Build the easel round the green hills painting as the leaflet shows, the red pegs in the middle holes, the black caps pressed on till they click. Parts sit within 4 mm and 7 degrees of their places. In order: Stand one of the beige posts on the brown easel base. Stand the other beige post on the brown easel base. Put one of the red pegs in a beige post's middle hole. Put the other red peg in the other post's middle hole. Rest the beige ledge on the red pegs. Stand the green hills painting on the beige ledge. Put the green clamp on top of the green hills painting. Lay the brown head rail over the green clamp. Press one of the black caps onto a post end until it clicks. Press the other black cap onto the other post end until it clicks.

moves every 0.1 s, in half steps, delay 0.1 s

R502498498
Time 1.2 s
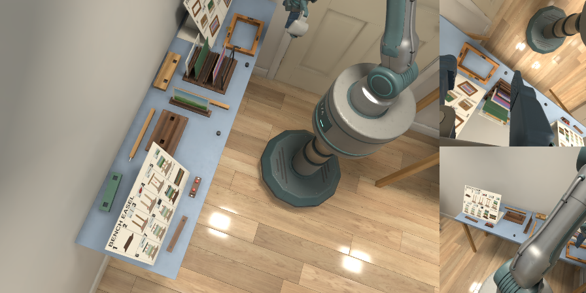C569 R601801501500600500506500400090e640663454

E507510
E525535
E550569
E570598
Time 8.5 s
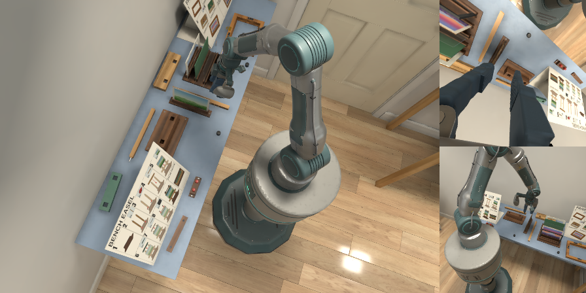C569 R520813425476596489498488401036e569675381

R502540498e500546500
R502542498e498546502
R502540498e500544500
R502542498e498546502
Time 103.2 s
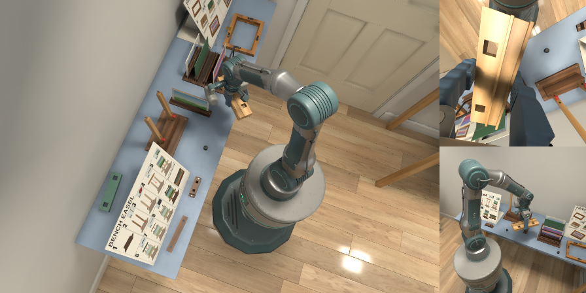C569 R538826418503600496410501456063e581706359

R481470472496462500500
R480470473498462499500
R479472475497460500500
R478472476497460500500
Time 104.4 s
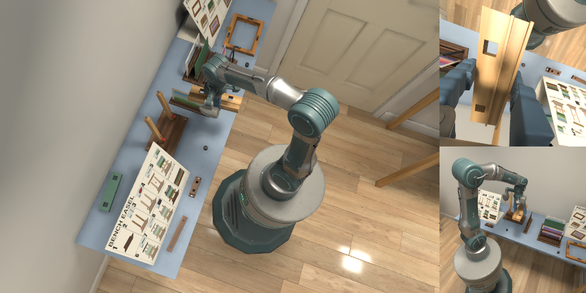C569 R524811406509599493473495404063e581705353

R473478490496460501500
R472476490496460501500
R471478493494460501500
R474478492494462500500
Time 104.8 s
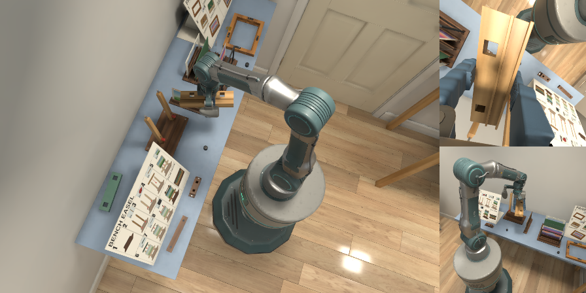C569 R518807404511599492501492400063e579706354

R472480494496462500500
R471480492496462501500
R469480494496460501500
R468480496496460501500
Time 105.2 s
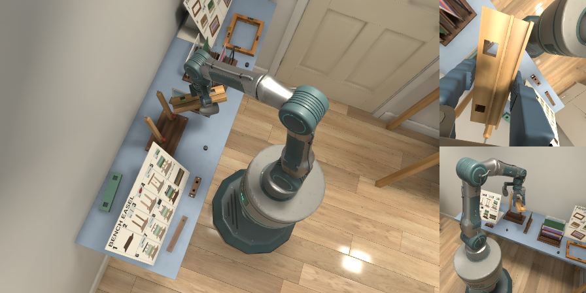C569 R512804403513599492528488405063e575707355

R467482497496460501500
R467482496493462501500
R466482496493462501500
R464484497494462501500
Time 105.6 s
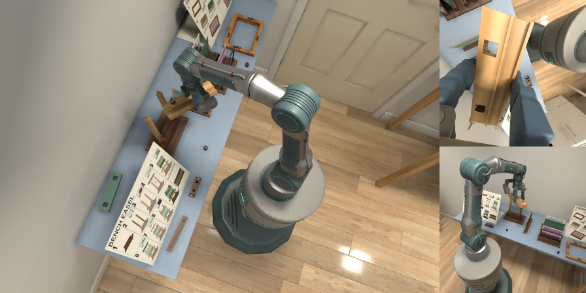C569 R504800403515598491553484417063e571708357

R462486498494460501500
R463486498494460501500
R462488500494462500500
R459490500493462501500
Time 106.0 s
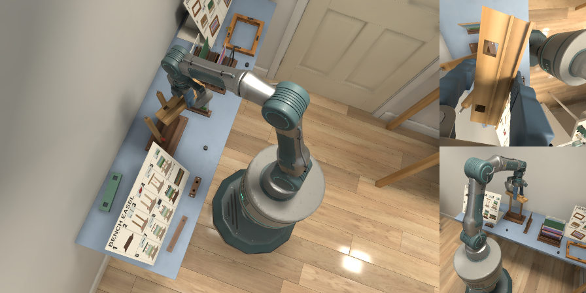C569 R497798403518598492574481435063e564710360

R454492500493462501500
R452496501494462502500
R449502504494466501500
R453508504496474502500
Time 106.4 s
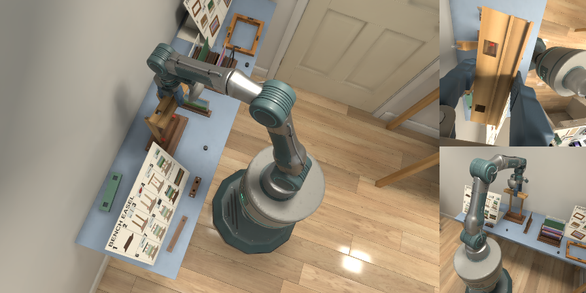C569 R487798403520598492588478458063e556714363

R469506505498486501500
hold
hold
hold
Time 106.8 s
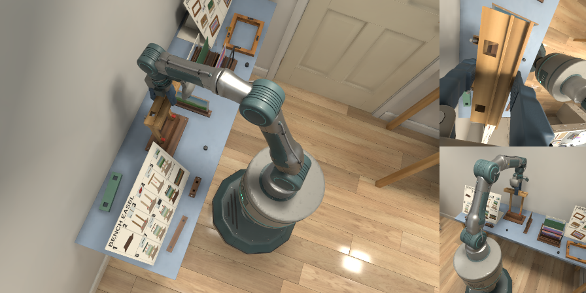C569 R481799404521597492592478467063e550717365

hold
R486502503
R471506508
R460512512
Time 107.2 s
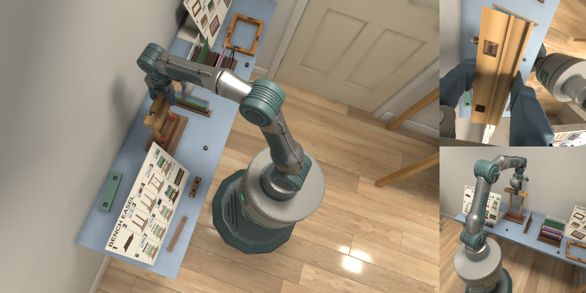C569 R480800405521598492592478467063e550717365

R460514512
R473518508
R486520503
R497520499
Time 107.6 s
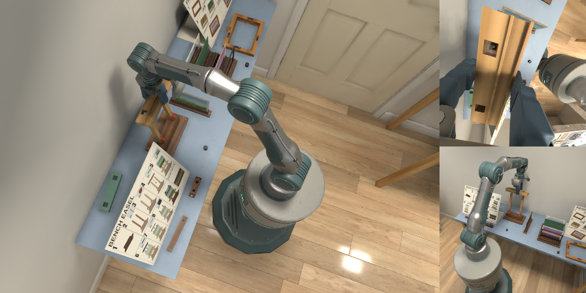C569 R472804407521597492592477467063e542722369

R503520497
R508520497
R508520497499498503500
R508520497
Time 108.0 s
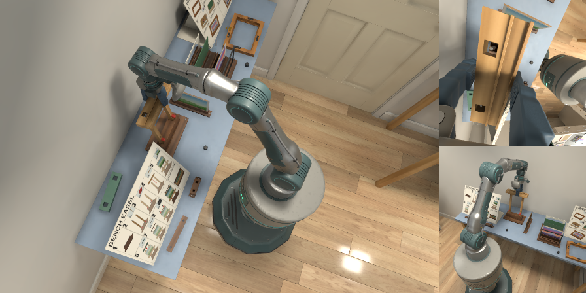C569 R473809407521597492592478467063e541723369

R507518495
R505510496
hold
hold
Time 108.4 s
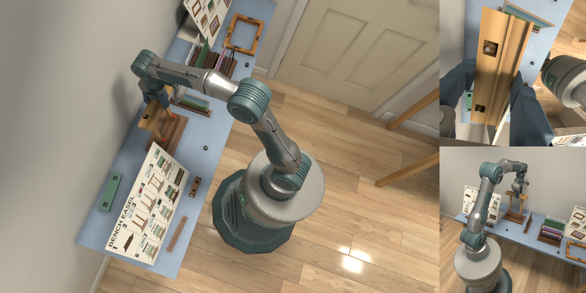C569 R473812407520598492592478468063e542723369

R509522497
R514552493
R518578491
R518584491
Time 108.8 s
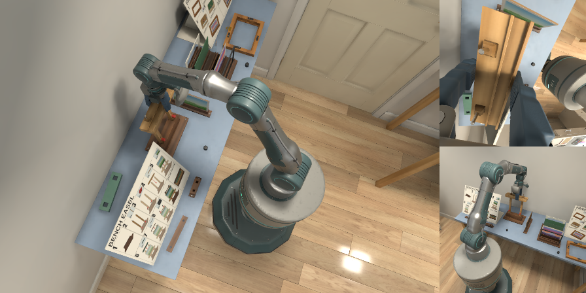C569 R475821406520598492592478468063e541723370

R523588492
R523588492
R522586490
R520580491
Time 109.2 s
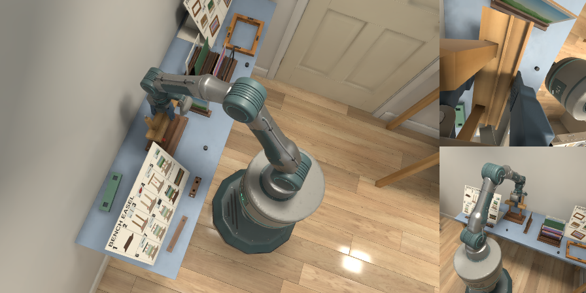C569 R479838405520598492592478468063e539725371

R516566492
R513548493500502500500
R509532495
R509524497
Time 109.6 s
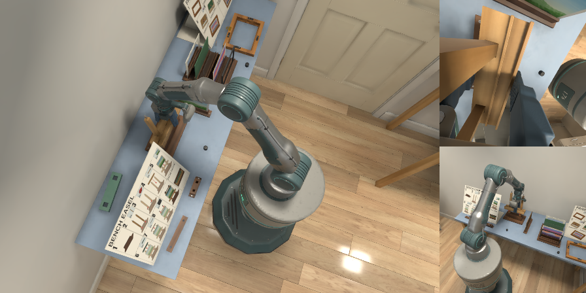C569 R482851404521598492592478467063e535729373

R506510498
hold
R501496497
hold
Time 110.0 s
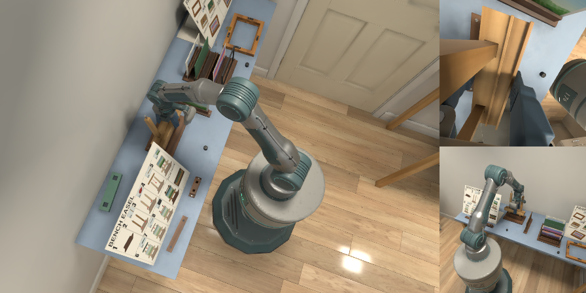C569 R482854404520598492592478467063e534730374

hold
hold
R501498497500500500512
hold
hold
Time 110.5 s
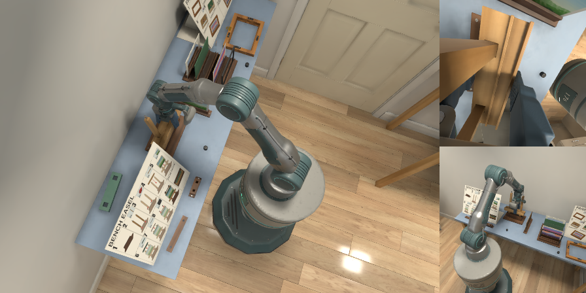C569 R482854404521597492592478467064e534730374

hold
R504498499
R506496498
R504488499
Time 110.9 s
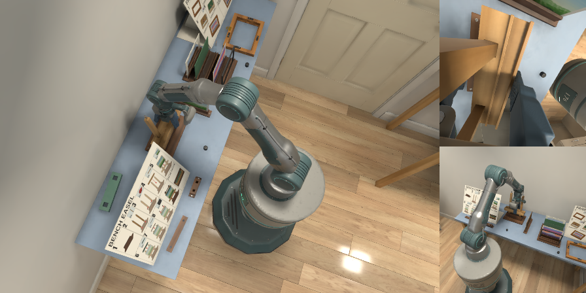C569 R482854404521597492592478467075e534730374

R500474500
R496464499
R494460500
R494460500
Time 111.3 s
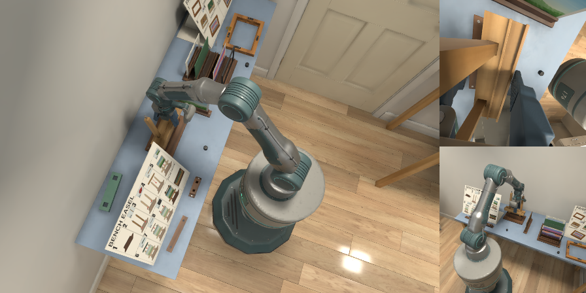C569 R482848404520598492592478467075e536728373

R494460502
R494460502
R494458502
R492450501
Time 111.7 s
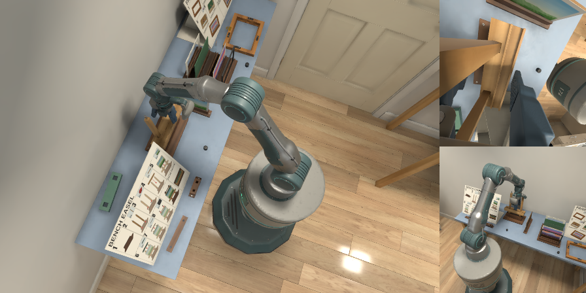C569 R480841405520598492592478467075e538727372

R488436502
R492428495503504501500
R499428479503514501500
R512448464505526502500
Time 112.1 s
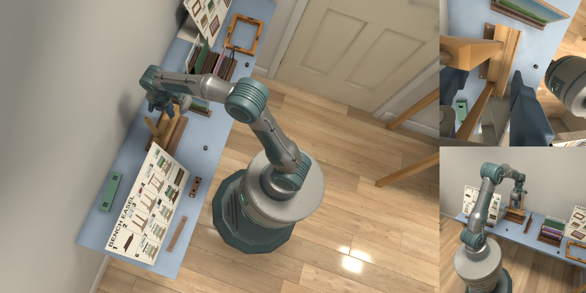C569 R478829404520598492591479465075e540724370

R523478456505534502500
R535504457505538502500
R539514463504538503500
R538516478504540502500
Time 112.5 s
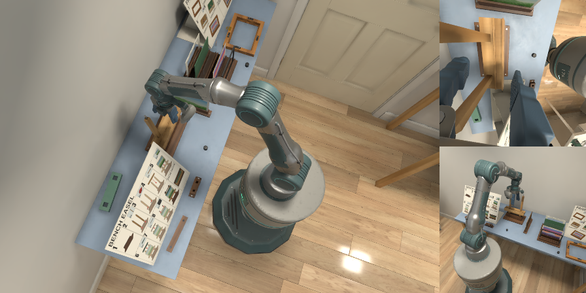C569 R483826396517598492581482444075e547718365

R538514494504540502500
R534512515504540502500
R531508537503538503500
R526506558503538503500
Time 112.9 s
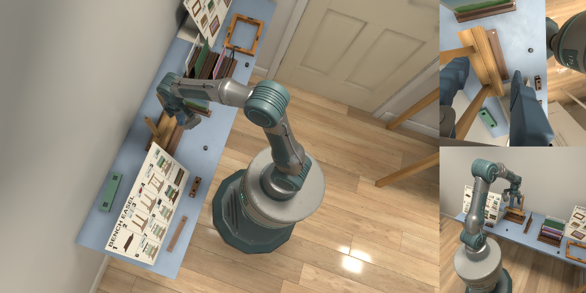C569 R490829397512599491562485423075e553715364

R522502573505538504500
R519500580505540503500
R517500579505540503500
R517500575504540502460
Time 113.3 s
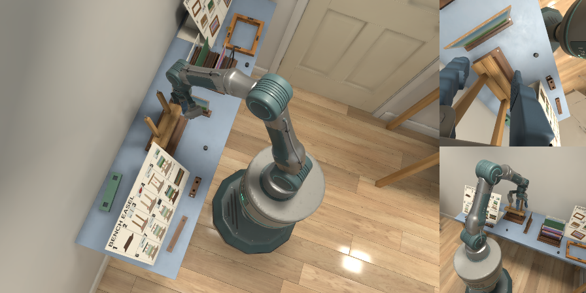C569 R494830412507599490539488409075e555716369

R514500568504538501460
R514502561504538501460
R512504554506538501467
R510506548506540503500
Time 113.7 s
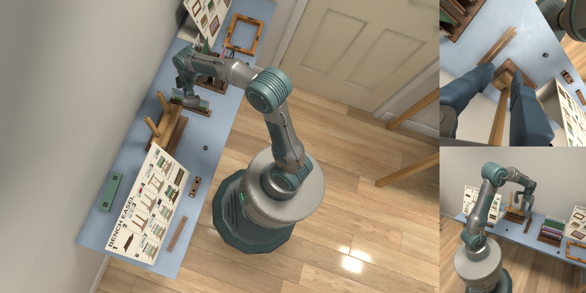C569 R496831427504599491509490401035e555719377

R510506543504540502500
R509510542504540502500
R508514540504538502500
R508522533502536504500
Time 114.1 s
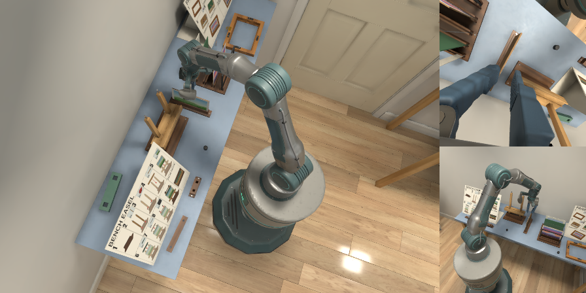C569 R498833435500600492485492401026e555720380

R507534525503532504500
R506532515502522501500
R502516506
hold
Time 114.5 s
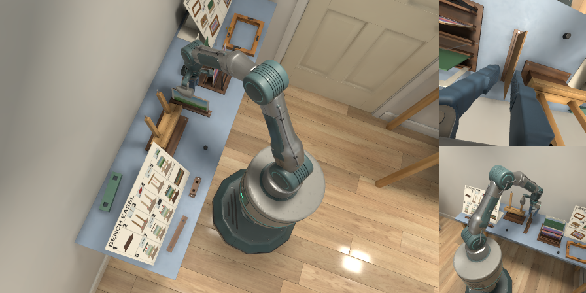C569 R498839440498600493466493406026e554722385

hold
R504498499500500500500
R501502497
R499520492501500502500
